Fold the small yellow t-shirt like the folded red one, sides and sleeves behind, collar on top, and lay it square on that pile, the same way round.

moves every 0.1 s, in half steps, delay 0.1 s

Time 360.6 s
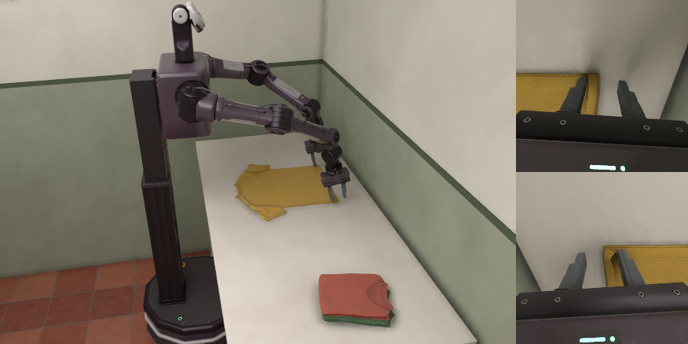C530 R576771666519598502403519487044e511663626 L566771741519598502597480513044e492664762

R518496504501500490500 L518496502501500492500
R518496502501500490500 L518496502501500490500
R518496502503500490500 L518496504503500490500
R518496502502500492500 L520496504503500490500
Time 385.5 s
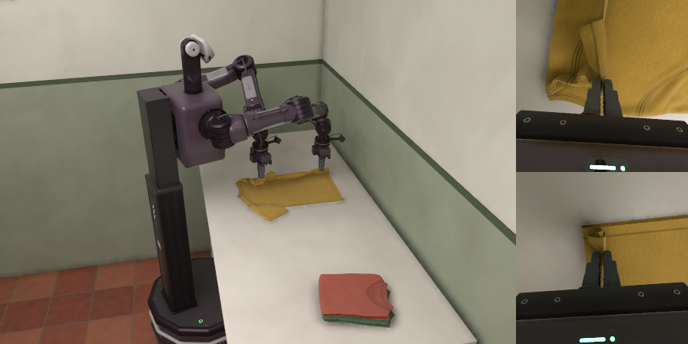C530 R564767720500600500515500401004e532668659 L495758689500600500546500411004e478655753

hold
R496498501 L497498501499500502500
L499498504
R497498503 L498496508499502502500
R496496505 L494492511499504504500
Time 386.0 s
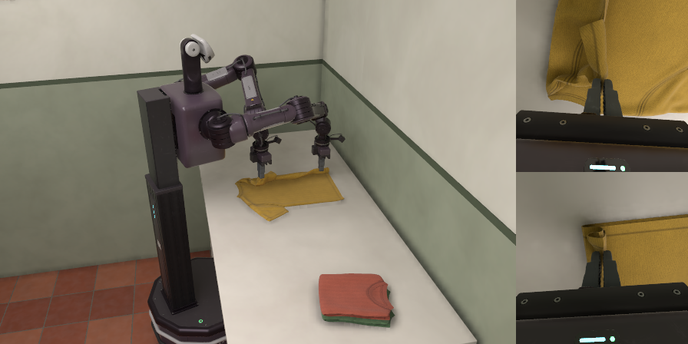C530 R564767720500600500515500401004e531668659 L495757690499600500546501411004e478655754

R496496505 L494490513498504506500
R498496508 L495488515498506506500
R497496510 L494486519498506508500
R497496510 L493486523495508509500
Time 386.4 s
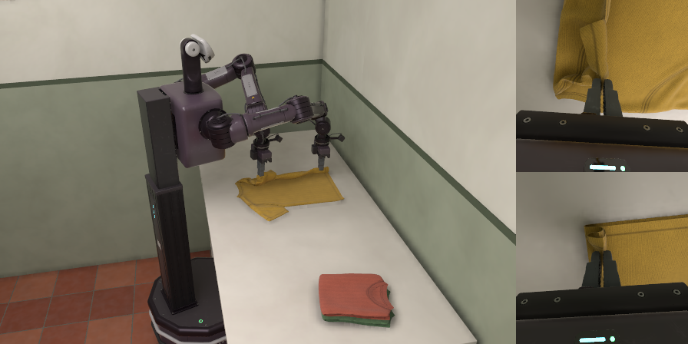C530 R564767721500600500515500401004e531668660 L494756692496600499543501410004e477654757

R494496511500502500500 L493486527497508510500
R494498511 L493486527497508510500
R497498510 L493486527497508510500
R497496510 L493486527497508510500
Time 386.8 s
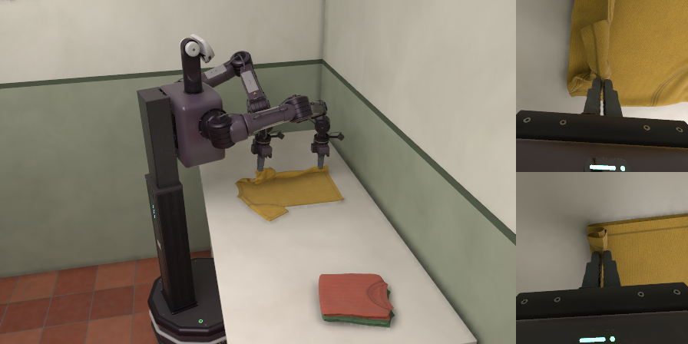C530 R563766724500600500514500401004e530668662 L494753698488599497537501407004e474653762

R495496509 L493488527497508510500e489488515
R497498510 L493488527496508511500
R497498510 L493488527498508512500
R496498511 L493488529497508510500
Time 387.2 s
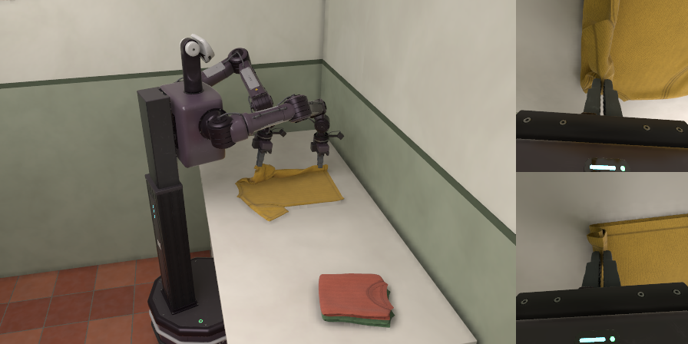C530 R563766726500600500514500401004e530668664 L492750704480598495531502405004e472651766

R496498511 L493488529497508510500
R495498509 L492490531497510510500
R495498509 L495490530497510510500
R496498511 L495490530497508510500
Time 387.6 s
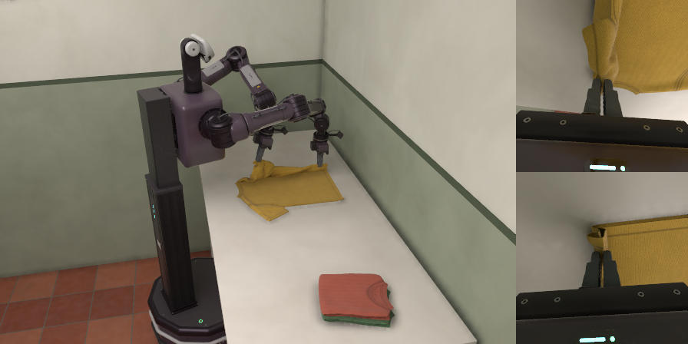C530 R563766729500600500514500401004e529669667 L491748710473596495524501403004e470649770

R496500511 L494490532499508510500
R495500509500502500500 L494492532499508510500
R496500507 L494492525498508508500
R496500507 L493494523498506508500
